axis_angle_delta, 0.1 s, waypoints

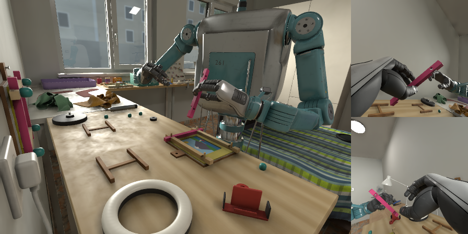R 426 -121 206, 3 94 -34, 79 19 58, 27, tips 15 26 124, 24 68 125, 6 68 126. L 442 36 182, -12 -97 -20, -76 22 -61, 10, tips 15 -35 124, 24 -61 125, 6 -61 125. Base. Camera 927 299 275, -77 -56 -30, -60 80 4

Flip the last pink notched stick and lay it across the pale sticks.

right position: 0.7 -5.8 -2.5; rotation: -0.98 -0.19 0.03 16.2; gripper: 2.8; thumb: 0.0 0.0 0.0; index: 0.0 0.0 0.0; middle: 0.0 0.0 0.0
left position: 0.4 1.6 -1.9; rotation: 0.69 -0.50 -0.53 17.1; gripper: 0.0; thumb: 0.0 -0.6 -0.2; index: 0.0 0.2 -0.1; middle: 0.0 0.3 -0.1
base: 0.0 -0.1 0.1
